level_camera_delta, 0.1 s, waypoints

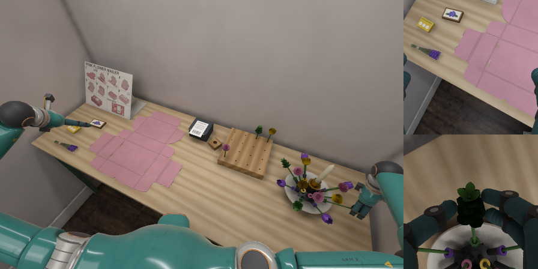R 605 756 242, 15 97 -17, -75 0 -66, 27, tips 0 -23 145, 12 19 147, -12 23 146. L -539 512 502, -18 77 62, 97 23 -1, 126, tips 0 75 145, 12 -74 147, -12 -74 147. Base. Camera 898, -1 76 64, 100 2 0

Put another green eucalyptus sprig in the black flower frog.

R490513511500500500485t500502500i500498499m500498499 L500500500501500500500 B500500500
